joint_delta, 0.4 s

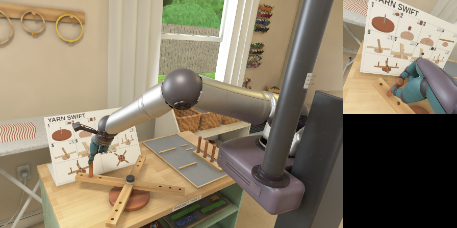R joints -84 77 -47 73 26 20 68, 479 517 937, 5 25 -97, 99 -15 1, 3, tips 19 35 125, 15 61 125, 6 45 62, -10 43 56, -22 42 51. Torso joints 839. Camera -418 611 1479, 85 -40 -35, -40 -91 9

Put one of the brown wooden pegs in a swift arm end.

R500500500500500500500511t499490500i500509500m500500503r500499502l500499502
